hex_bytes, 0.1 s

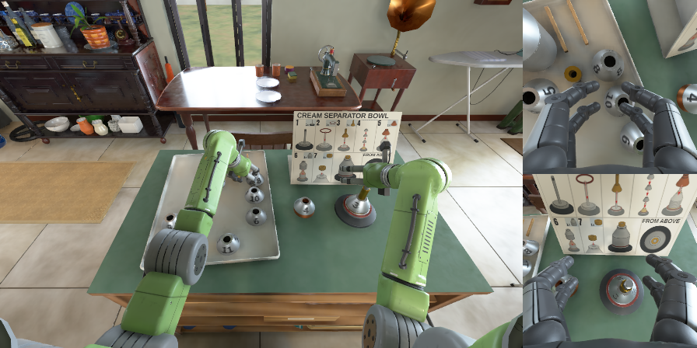R 323 496 482, -3 69 72, 100 1 4, 104, tips 18 -60 147, 18 60 147, -18 60 147, -18 -60 147. L -58 602 570, 24 90 35, 93 -12 -34, 30, tips 18 23 147, 18 -23 147, -18 -22 147, -18 23 147. Base. Camera 694, 0 72 70, 100 0 0

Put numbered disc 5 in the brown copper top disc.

82E6DB8017F87E68012C580080080080080080080080080080080080080F6DC7F67ED83578BC25800800800800800800800800800800800800800800800
